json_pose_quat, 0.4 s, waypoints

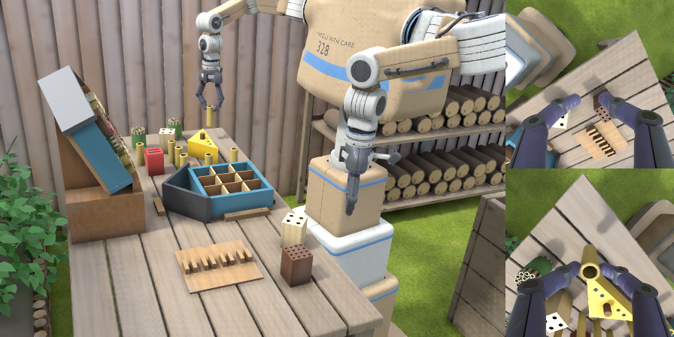R 221 -547 131, 1 0 -100, -59 81 0, 20, tips 0 -18 145, 0 18 146. L 300 332 191, 1 0 -100, 64 77 0, 22, tips 0 20 146, 0 -19 147. Base. Camera 960 1007 715, -46 -77 -44, -87 50 4
{"right": {"position": [0.221, -0.547, 0.131], "rotation": [0.004, -0.308, 0.952, -0.001], "gripper": 0.020, "thumb": [0.000, -0.018, 0.145], "index": [0.000, 0.018, 0.146]}, "left": {"position": [0.300, 0.332, 0.191], "rotation": [0.004, 0.342, 0.940, 0.000], "gripper": 0.022, "thumb": [0.000, 0.020, 0.146], "index": [0.000, -0.019, 0.147]}, "base": [0.000, 0.000, 0.000]}

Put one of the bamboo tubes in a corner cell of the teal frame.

{"right": {"position": [0.241, -0.457, 0.168], "rotation": [0.001, -0.308, 0.951, 0.000], "gripper": 0.006, "thumb": [0.000, -0.008, 0.142], "index": [0.000, 0.004, 0.141]}, "left": {"position": [0.300, 0.333, 0.191]}}
